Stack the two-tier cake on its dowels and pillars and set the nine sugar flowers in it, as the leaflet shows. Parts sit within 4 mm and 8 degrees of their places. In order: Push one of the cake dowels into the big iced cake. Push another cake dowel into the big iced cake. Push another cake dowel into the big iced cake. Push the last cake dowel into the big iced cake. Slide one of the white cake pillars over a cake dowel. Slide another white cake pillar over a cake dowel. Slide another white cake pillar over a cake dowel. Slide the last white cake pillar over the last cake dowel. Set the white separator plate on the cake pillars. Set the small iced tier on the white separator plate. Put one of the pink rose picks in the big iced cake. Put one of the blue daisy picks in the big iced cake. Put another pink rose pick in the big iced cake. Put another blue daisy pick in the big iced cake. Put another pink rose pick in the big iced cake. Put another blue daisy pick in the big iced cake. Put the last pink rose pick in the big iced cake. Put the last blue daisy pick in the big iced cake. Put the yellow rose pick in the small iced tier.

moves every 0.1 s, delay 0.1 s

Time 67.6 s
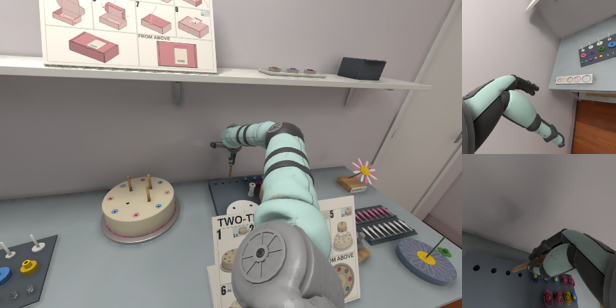C529 R512614438500600500521500598002t513530604i520544605m506545606e539545351 L379527178500600500591500459081t513510603i518411604m503410605e450508119 E434527

R483454490500496500500
R470468483500496500500
R459483477500496500500
R454494475500496500500
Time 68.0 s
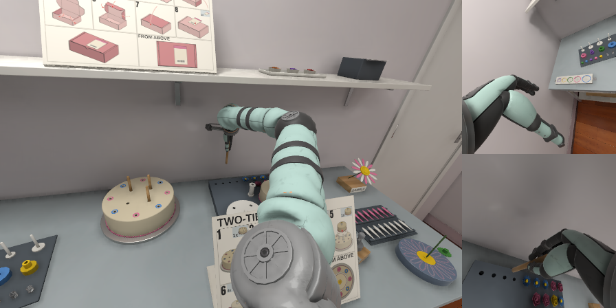C529 R502595433500600501515499599002t513530604i520544605m506545606e541538349 L379527178500600500591500459081t513510603i518411604m503410605e450508119 E434527

R453500475500496500500
R454502475499496501500
R454502475499496501500e482503504
R454502474500496500500e479503504
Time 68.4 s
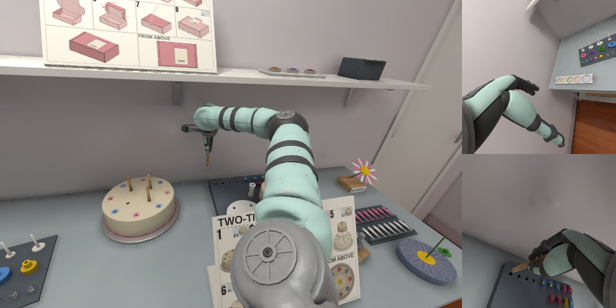C529 R484595423500600500509500600002t513530604i520544605m506545606e537540351 L379527178500600500591500459081t513510603i518411604m503410605e450508119 E434527

R455502473500496500500e476502504
R456502472500496500500e477504503
R456502470500496500500
R457503469500496500500
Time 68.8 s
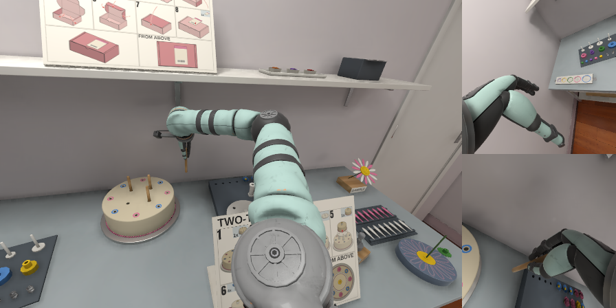C529 R463597412500600500503500600002t513530604i520544605m506545606e528541352 L379527178500600500591500459081t513510603i518411604m503410605e450508119 E434527

R458502469500496501500
R459502468499496501500
R459502467499496500500
R459502468500496500500
